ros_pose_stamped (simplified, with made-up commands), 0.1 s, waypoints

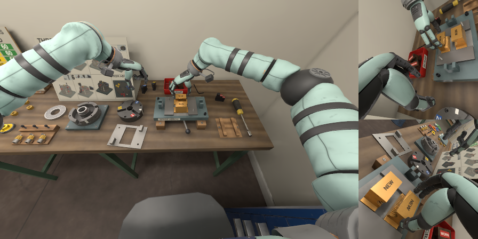R 577 -60 116, -1 -1 -100, 8 100 -1, 52, tips 12 6 105, 20 71 106, 5 71 105. L 570 111 183, 0 0 -100, -59 81 0, 29, tips 12 -10 104, 12 -68 106, 5 -36 62. Base. Camera 157 -8 490, 59 -7 -80, -9 -100 2
right_pose: {position: {x: 0.5767, y: -0.0603, z: 0.1158}, orientation: {x: -0.038, y: -0.999, z: 0.005, w: 0.005}}
right_gripper: {position: 0.0524}
right_thumb: {thumb_x: 0.0124, thumb_y: 0.0062, thumb_z: 0.1046}
right_index: {index_x: 0.0205, index_y: 0.0711, index_z: 0.1056}
right_middle: {middle_x: 0.0047, middle_y: 0.0712, middle_z: 0.1053}
left_pose: {position: {x: 0.5696, y: 0.1110, z: 0.1829}, orientation: {x: 0.308, y: -0.951, z: 0.001, w: 0.001}}
left_gripper: {position: 0.0295}
left_thumb: {thumb_x: 0.0124, thumb_y: -0.0104, thumb_z: 0.1042}
left_index: {index_x: 0.0122, index_y: -0.0684, index_z: 0.1056}
left_middle: {middle_x: 0.0053, middle_y: -0.0365, middle_z: 0.0619}
base: {forward: 0.0000, left: 0.0000, turn_left: 0.000}

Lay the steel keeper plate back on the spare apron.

right_pose: {position: {x: 0.5764, y: -0.0598, z: 0.1487}, orientation: {x: -0.039, y: -0.999, z: 0.004, w: 0.004}}
right_gripper: {position: 0.0643}
right_thumb: {thumb_x: 0.0125, thumb_y: 0.0002, thumb_z: 0.1046}
right_index: {index_x: 0.0205, index_y: 0.0778, index_z: 0.1056}
right_middle: {middle_x: 0.0048, middle_y: 0.0780, middle_z: 0.1054}
left_pose: {position: {x: 0.5692, y: 0.1105, z: 0.1834}, orientation: {x: 0.312, y: -0.950, z: 0.005, w: 0.000}}
left_gripper: {position: 0.0292}
left_thumb: {thumb_x: 0.0125, thumb_y: -0.0102, thumb_z: 0.1042}
left_index: {index_x: 0.0122, index_y: -0.0686, index_z: 0.1056}
left_middle: {middle_x: 0.0053, middle_y: -0.0363, middle_z: 0.0614}
base: {forward: -0.0001, left: 0.0001, turn_left: 0.000}
